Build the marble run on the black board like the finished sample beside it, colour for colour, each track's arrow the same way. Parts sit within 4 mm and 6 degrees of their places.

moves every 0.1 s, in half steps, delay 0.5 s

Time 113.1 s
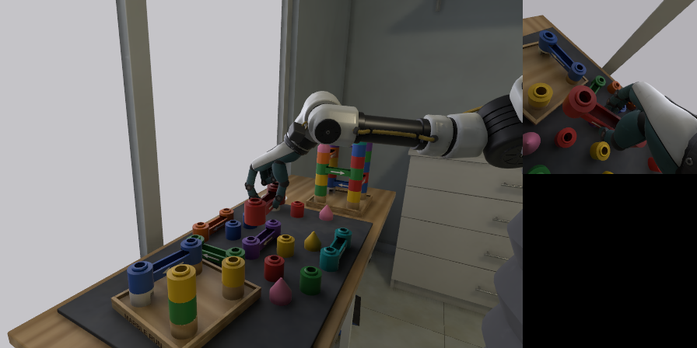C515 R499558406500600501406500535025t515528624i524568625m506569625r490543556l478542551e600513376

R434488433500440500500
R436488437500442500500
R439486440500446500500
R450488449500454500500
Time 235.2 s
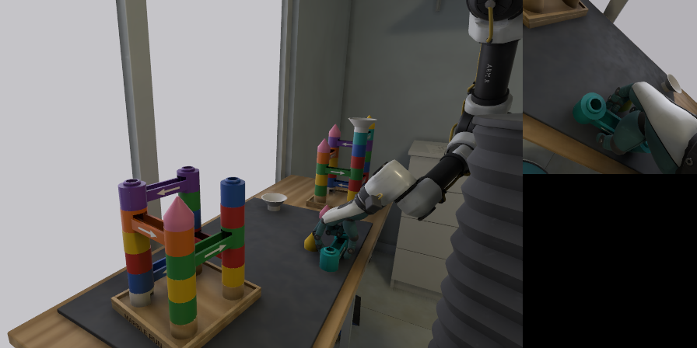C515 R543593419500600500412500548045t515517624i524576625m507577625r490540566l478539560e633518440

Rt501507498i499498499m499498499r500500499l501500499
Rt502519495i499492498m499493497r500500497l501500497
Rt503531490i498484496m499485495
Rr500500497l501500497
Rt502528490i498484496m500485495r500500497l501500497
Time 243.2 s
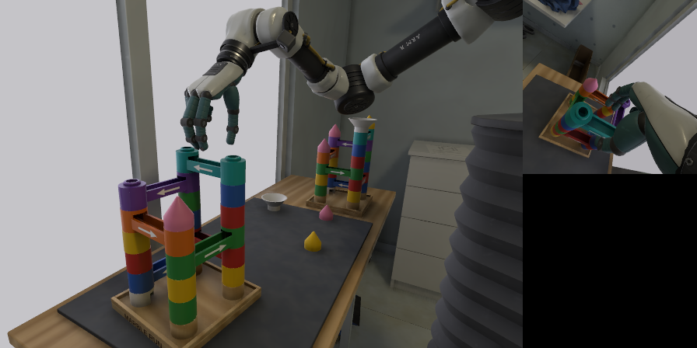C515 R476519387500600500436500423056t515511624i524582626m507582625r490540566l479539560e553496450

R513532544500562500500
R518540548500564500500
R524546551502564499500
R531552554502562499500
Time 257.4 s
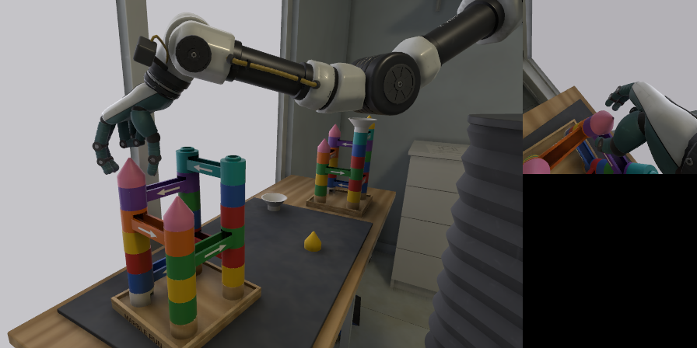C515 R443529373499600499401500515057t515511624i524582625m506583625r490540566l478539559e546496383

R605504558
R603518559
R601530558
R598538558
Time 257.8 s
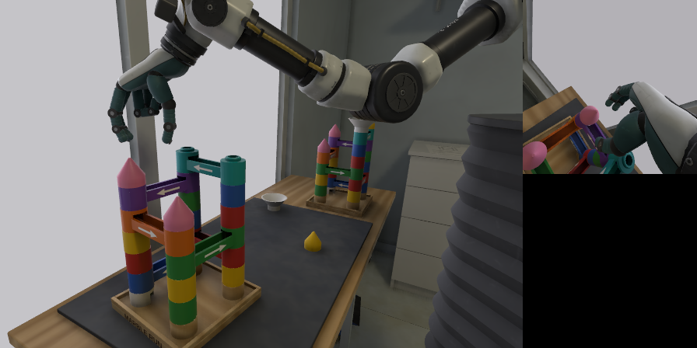C515 R451517377499600499401499515057t515511624i524582625m506583625r490540566l478539559e548499384

R596548559
R591552557
R588558557
R584562555502500499500
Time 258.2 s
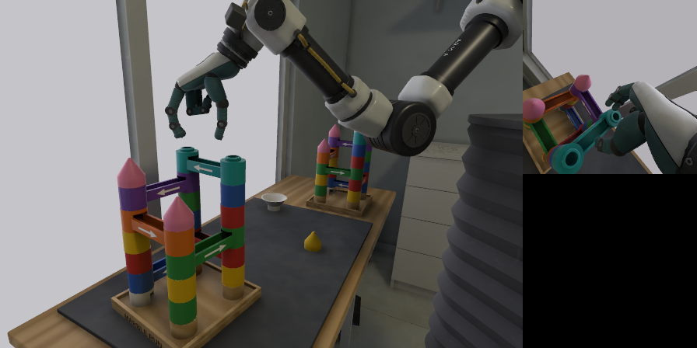C515 R471518389499600499401499515057t515511624i524582625m506583625r490540566l478539559e559514391

R581568554
R577570552
R575574551
R572578551
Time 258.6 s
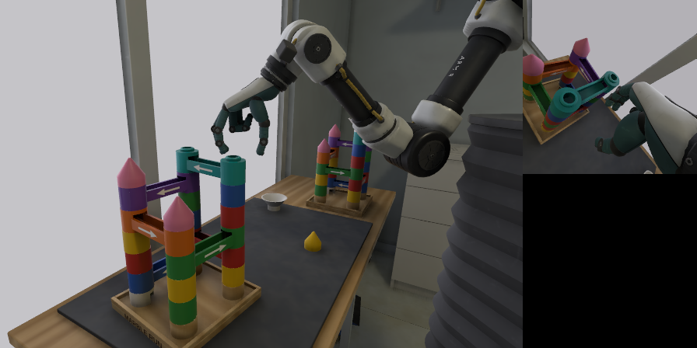C515 R489528401499600499401499515057t515511624i524582625m506583625r490540566l478539559e575526404

R569580550
R568580549
R564582546
R561584546
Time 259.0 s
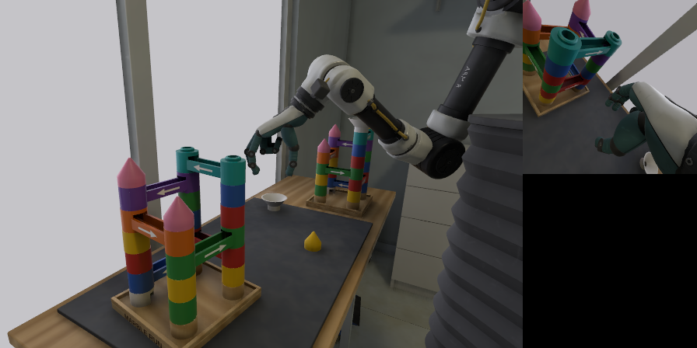C515 R505542412499600500401499515057t515511624i524582625m506583625r490540566l478539559e596531422

R558584543502500499500
R553578540
R539558530
R525538520
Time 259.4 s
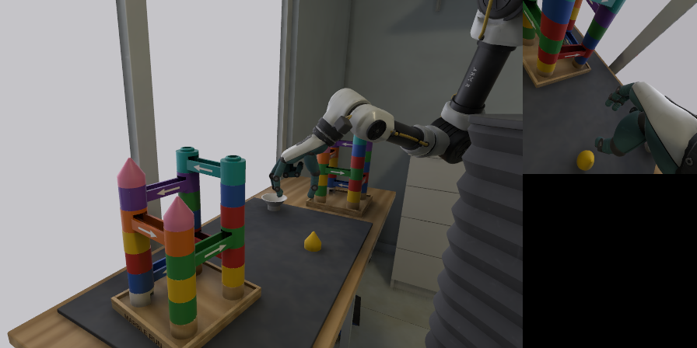C515 R519558422499600499401500515057t515511624i524582625m506583625r490540566l478539559e616526442

R512518507
hold
hold
hold
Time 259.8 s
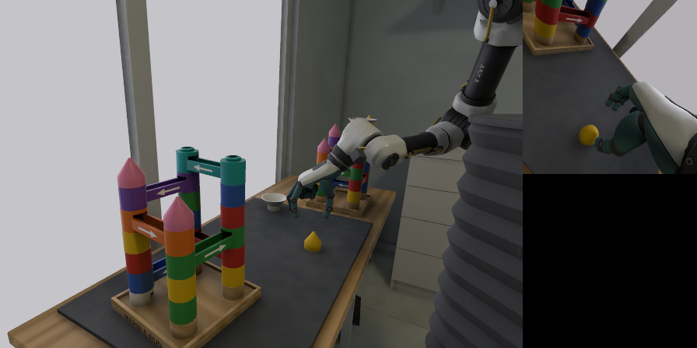C515 R530575431500600500401500515057t515511624i524582625m506583625r490540566l478539559e630519452

hold
hold
R495498496
hold
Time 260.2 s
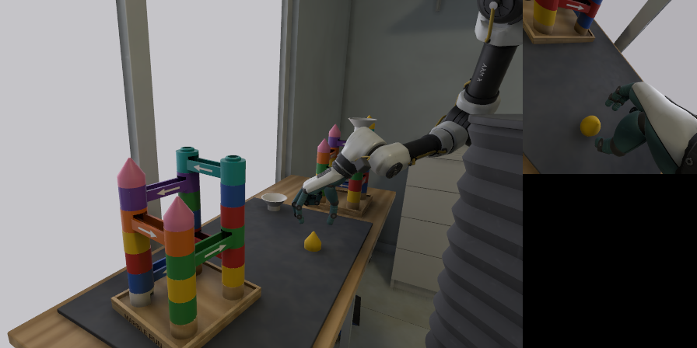C515 R533579433500600500401500515057t515511624i524582625m506583625r490540566l478539559e633517453

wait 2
R498520497
R499542498
R501556497
R499552498
R499544498
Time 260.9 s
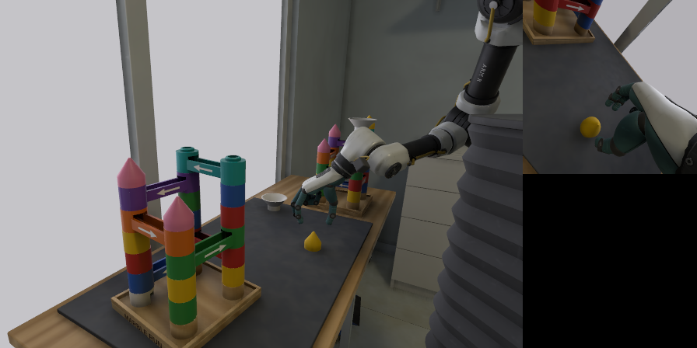C515 R532578432500600500401500515057t515511624i524582625m506583625r490540566l478539559e632518452

R499536498
R499526498
R499518496
hold
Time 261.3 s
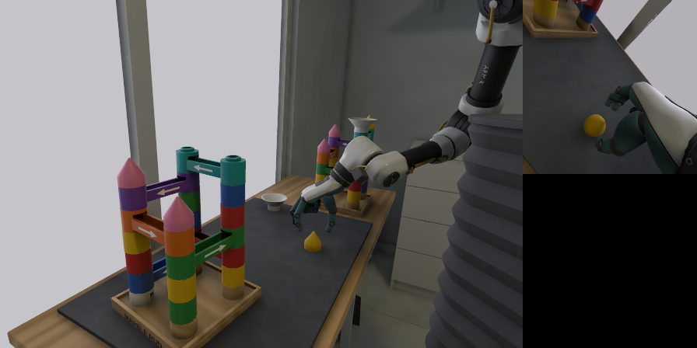C515 R532585432500600500401500515057t515511624i524582625m506583625r490540566l478539559e633521448

R499500498
hold
hold
hold
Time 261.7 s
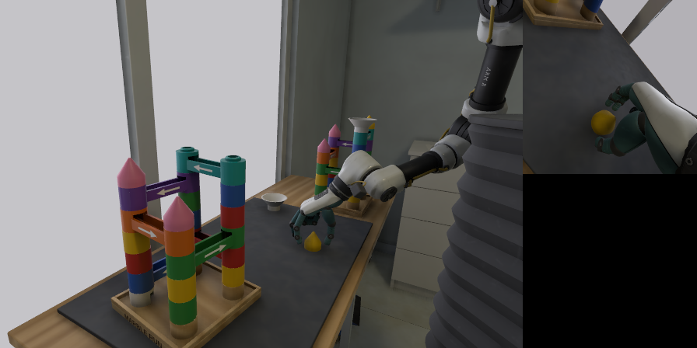C515 R532593432500600500401500515057t515511624i524582625m506583625r490540566l478539559e632523443

Rt500513500i500488500m500488500
hold
Rt500501500i499499500m500499500
Rt501507499i499498500m500498499r500500499l500500499
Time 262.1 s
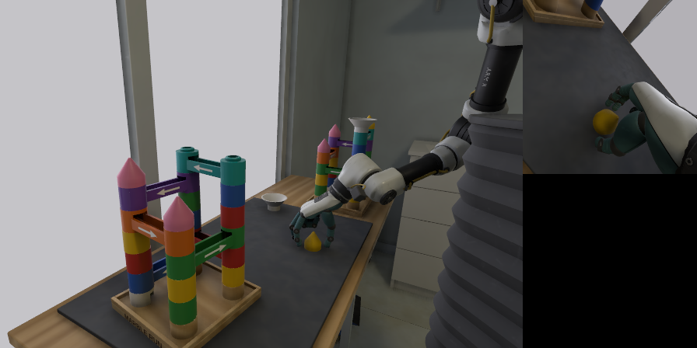C515 R532595432500600500401500515057t515511624i524582625m506583625r490540566l478539559e632524442

Rt502519495i499492498m500493497r500500497l500500497
Rt503531491i499484497m500485495l501500497
Ri499484497m500486496r500500497
Rt502528492i498483497m500485496r500500497l501501498
R498488497t502527492i498484496l501501498
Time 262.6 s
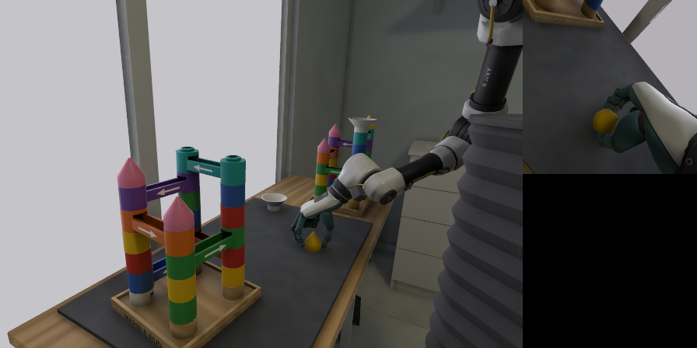C515 R532595432500600500401500515040t514519624i524574625m506574626r490540566l478539559e632524442

R498470497t502526493i498485497m499487497r500500497l500500498
R494444494t502523494i498488497m499489497r500500497l500500498
R486418493t502520495i498490498m500491497l500500498
R471400485t502517496i499491498m500492498r500501497l500501498
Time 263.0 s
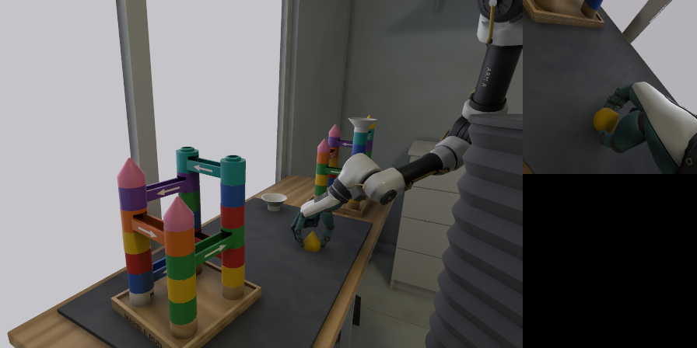C515 R532595432500600500401500515036t515523624i524574625m506574624r490540563l479539557e632524442

R454392478t502516497i499492498m500493498l500501498
R437394470t501515497m500494498
R427400466r500501499l500501499
R424406464t501517496m500493498
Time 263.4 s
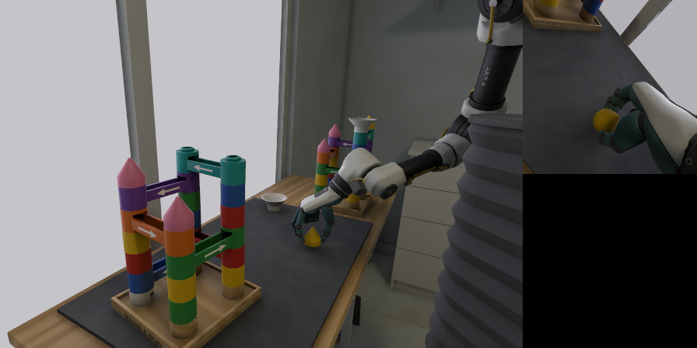C515 R532589432500600500401500515036t515522624i524573625m506573625r490540560l479540554e632522445

R420408462t501518496i499491498r499502499
R416410460t501519496m500492498
R416414460t501520495i499490498
R414416461
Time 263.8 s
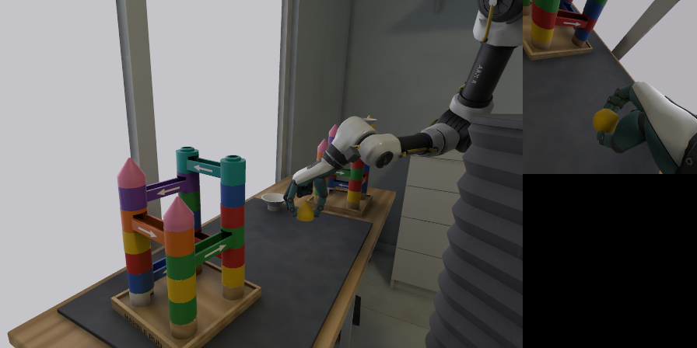C515 R524570429500600500401500515037t515521624i524573625m506573625r490541557l478541552e625521450

R413418459
R412420457
R412422457
R409422457
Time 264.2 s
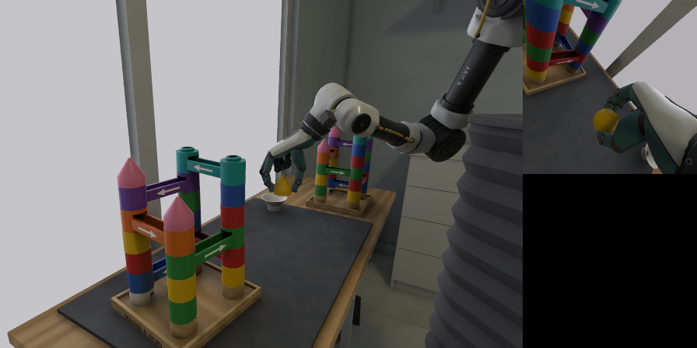C515 R508552422500600500401500515037t515521624i524573625m506573625r490543556l478542551e606526442

R409424457
R412426457
R416430460
R432444466
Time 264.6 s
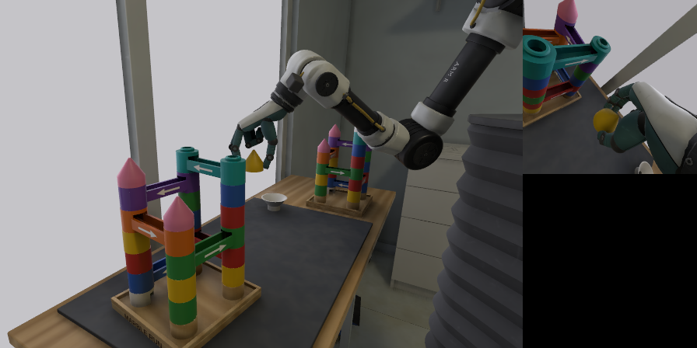C515 R491536414500600500401500515037t515521624i524573625m506573625r490543556l478542551e583527426

R450458475
R473474484
hold
R501494497
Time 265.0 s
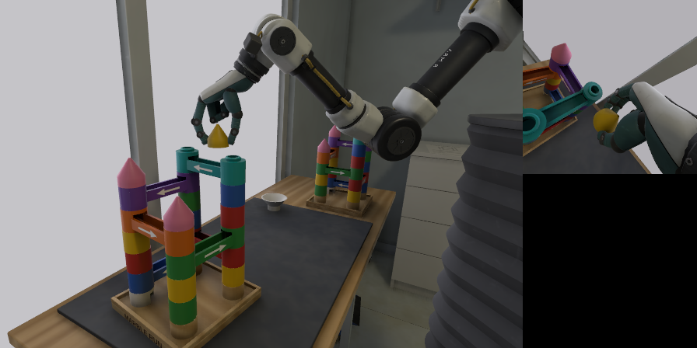C515 R472522406501600500401501514037t515521624i524573625m506573625r490543556l478542551e562518410

hold
Rt502519495
hold
hold
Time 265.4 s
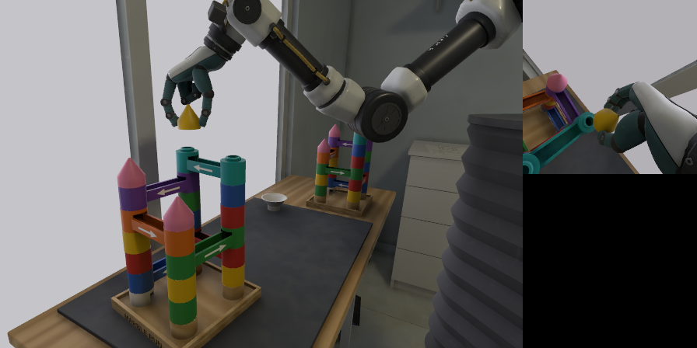C515 R461513401501600500401500515037t515521624i524573625m506573625r490543556l478542551e552508402

R504496499
R507496500
hold
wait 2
R502508489498500501500
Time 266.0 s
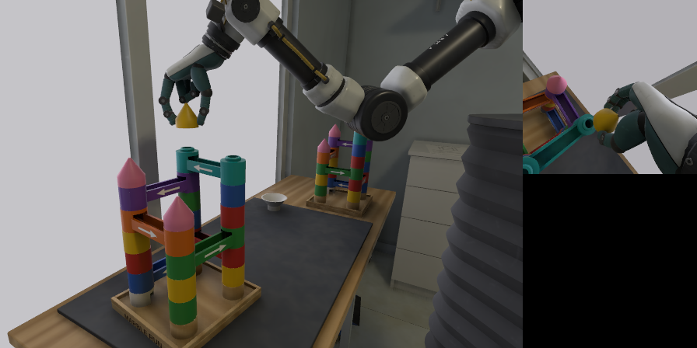C515 R461513401500600500401500515037t515522624i524573625m506573625r490543556l478542551e552508402

R502522482
R503532479498500501500
R503532483498500501500
R502528489
R501522494
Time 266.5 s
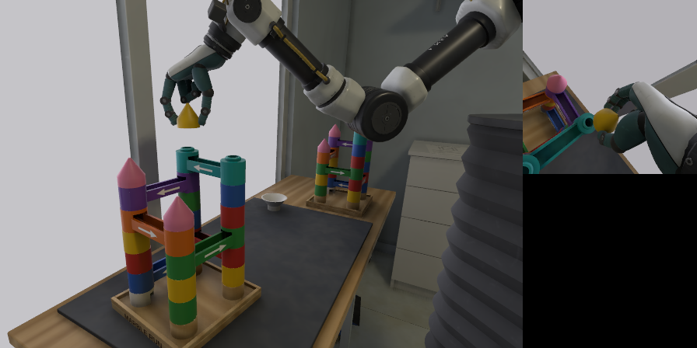C515 R461513401500600500401500515037t515522624i524573625m506573625r490543556l478542551e552508402

R502514499
R503510498
R503506498
R503506498
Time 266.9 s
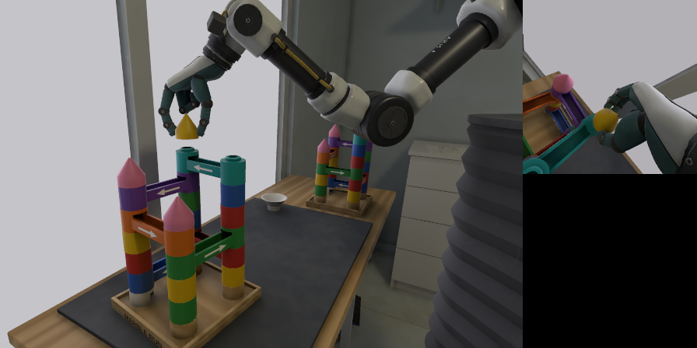C515 R461519398499600499401500515037t515522624i524573625m506573625r490543556l478542551e554511400

hold
hold
hold
Rt501510498i499495499m500495499
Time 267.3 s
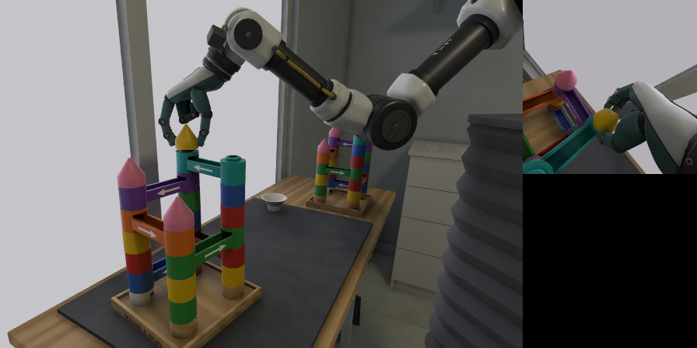C515 R461523397499600498401500515037t515522624i524573625m506573625r490543556l478542551e556512400

Rt499500500i500499500m500499500
Rt500498500i500502500m500502500
Rt500496500i500504500m500504500
Rt500490500i500511500m500511500r500499502l500499501
Rt500477500i500522500m500522500r501497503l500500503
Rt501472499i500525500m500528500r500498506l500499504
Rr500499504l501497504
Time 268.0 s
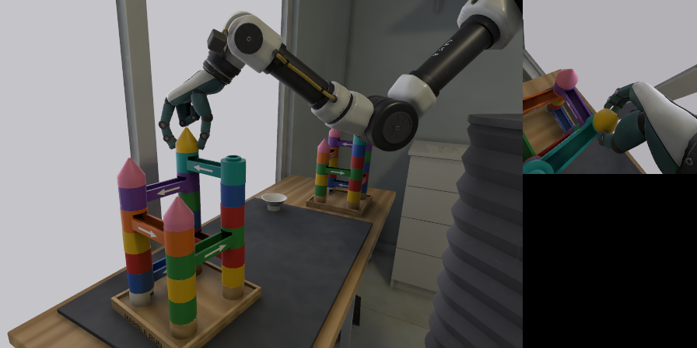C515 R461524397499600498401499515039t515520624i524574625m506574625r490543556l478542551e556513400

Rl501498505
Rt500497499i500503499r500500502
Rr500500502
Rr500500502l500500502
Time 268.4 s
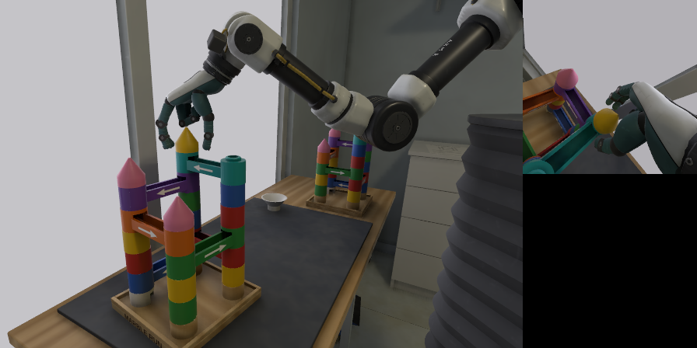C515 R461524397499600498401500515072t515504625i524591626m506591626r490541558l478541553e556513400

Rr500500502
Rr500500502
Rr500500502
hold
